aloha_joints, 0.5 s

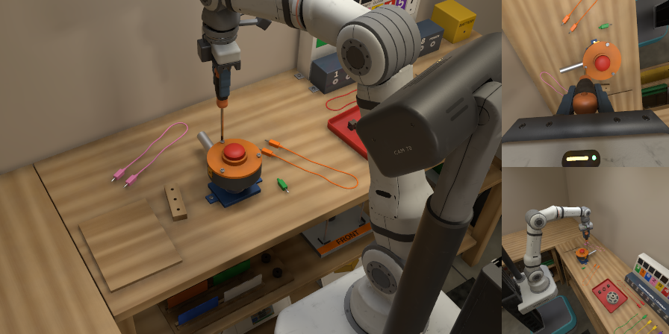R joints -9 15 91 0 73 -69, 563 76 1124, 1 0 -100, -98 22 -1, 31. Torso joints 469. Base. Camera -334 593 1920, 59 -39 -71, -53 -84 2
[-0.151, 0.264, 1.593, -0.005, 1.278, -1.200, 0.29, 0.469, 0.000, 0.000, 0.000]

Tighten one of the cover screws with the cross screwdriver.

[-0.152, 0.263, 1.600, -0.007, 1.271, -2.303, 0.20, 0.469, 0.000, 0.000, 0.000]
